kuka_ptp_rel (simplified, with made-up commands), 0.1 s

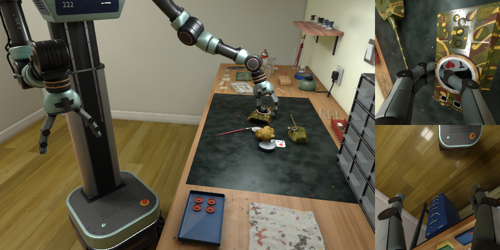R joints 6 0 109 0 -115 -90, 433 -237 144, 0 0 -100, 0 100 0, 126, tips 0 -75 146, 12 74 147, -12 74 147. L joints 21 34 45 40 -47 -5, 552 579 20, 42 10 -90, -83 -36 -42, 0, tips 0 8 144, 12 -10 146, -12 -9 146. Torso joints 800. Camera 1142 -403 510, -69 57 -45, 65 76 -2

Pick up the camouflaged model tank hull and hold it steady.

L: PTP_REL {A1 -0.62, A2 0.36, A3 1.58, A4 -0.11, A5 -0.81, A6 0.92}
